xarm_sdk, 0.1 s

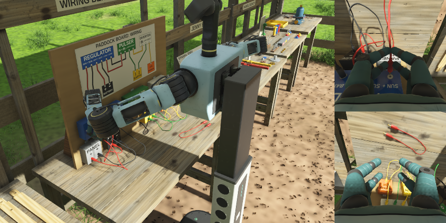R 298 -403 237, 6 2 -100, -18 98 1, 36, tips 19 -26 131, 19 26 131, -19 26 131, -19 -26 131. L 482 276 207, 2 0 -100, 0 100 0, 0, tips 19 8 129, 19 -6 129, -19 -11 130, -19 12 130. Base. Camera -446 1030 992, 50 -72 -49, -83 -56 -2
right.set_servo_cartesian([298.1, -402.6, 237.3, 179.6, 3.8, -169.8])
right.set_gripper_position(274)
right.move_thumb(18.7, -26.2, 131.0)
right.move_index(18.6, 26.0, 131.0)
right.move_middle(-18.6, 25.8, 131.2)
right.move_ring(-18.6, -25.8, 131.2)
left.set_servo_cartesian([482.4, 275.8, 207.0, 179.8, 1.2, -179.8])
left.set_gripper_position(0)
left.move_thumb(18.9, 8.3, 129.1)
left.move_index(18.6, -6.3, 129.0)
left.move_middle(-18.6, -11.2, 130.0)
left.move_ring(-18.6, 12.0, 130.0)
base.move(0.0, 0.0, 0.0)

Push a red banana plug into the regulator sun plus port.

right.set_servo_cartesian([297.8, -402.6, 237.4, 179.7, 3.9, -169.8])
right.move_thumb(18.7, -26.4, 131.1)
right.move_index(18.6, 26.1, 130.9)
right.move_middle(-18.6, 25.8, 131.1)
left.set_servo_cartesian([488.0, 276.3, 206.6, 179.7, 1.3, -179.3])
left.move_thumb(18.8, -4.9, 122.7)
left.move_index(18.6, 15.0, 116.5)
left.move_middle(-18.6, 14.0, 116.3)
left.move_ring(-18.6, -13.5, 116.3)
base.move(0.1, 0.0, 0.0)
